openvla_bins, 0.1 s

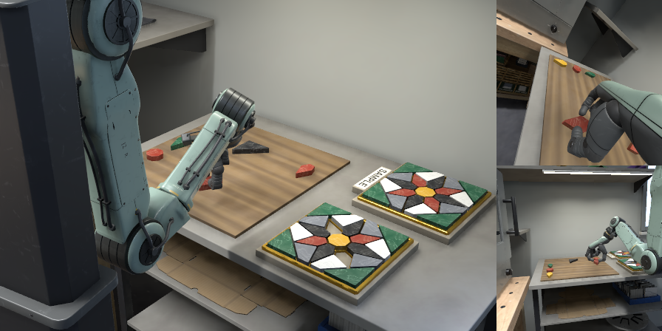R -87 38 1520, -1 88 47, -31 -45 84, 14, tips 22 32 130, 24 78 131, 8 53 77, -13 50 68. Base. Camera 821, 1 -88 -47

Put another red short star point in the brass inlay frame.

135 129 125 128 141 135 0 128 128 128 128 128 128 128 128 128 128 128 128 128 128 128
